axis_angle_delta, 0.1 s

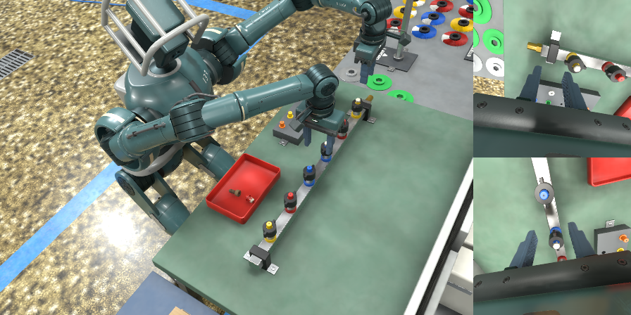R 492 44 150, 0 -1 -100, -100 -1 0, 51. L 493 344 167, 0 0 -100, 1 -100 0, 34. Base. Camera 829 -663 986, -44 50 -74, 82 56 -11

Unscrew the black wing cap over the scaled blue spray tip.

right position: 0.0 0.0 0.0
left position: 0.0 0.0 0.0
base: 0.0 2.6 0.0
